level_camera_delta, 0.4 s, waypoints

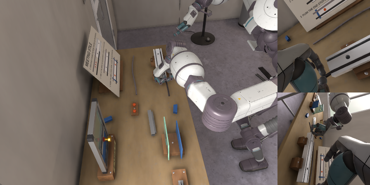R 168 822 1330, -69 71 11, -31 -15 -94, 47, tips 22 11 154, 22 104 155, 9 55 93. L 70 966 1012, 27 96 1, 95 -27 15, 0, tips 25 -45 134, 29 -67 136, 9 -55 79. Base. Camera 1024, -7 71 70, 100 10 0

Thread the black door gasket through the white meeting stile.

R500500500500500500501t500500500i500500500m500500500 L500500503500500500500t500493496i500506496 B500500500
